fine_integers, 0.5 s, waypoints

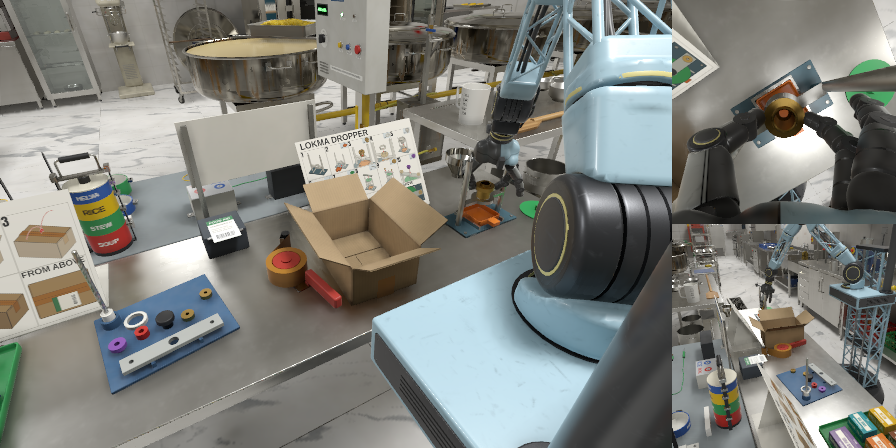R 599 -447 932, 24 -19 -95, -56 -83 2, 49, tips 0 -37 176, 30 94 176, 0 36 178, -30 96 176. Camera -86 406 1470, 74 -37 -56, -46 -89 -3
59890,-44703,93234,28679,-8688,4370,4910,0,-3680,17566,3034,9405,17618,0,3560,17793,-3034,9563,17626

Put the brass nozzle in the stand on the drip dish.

59941,-44709,90860,28775,-8638,4365,3519,0,-2342,17273,3034,9409,17613,0,1367,17182,-3034,9554,17632
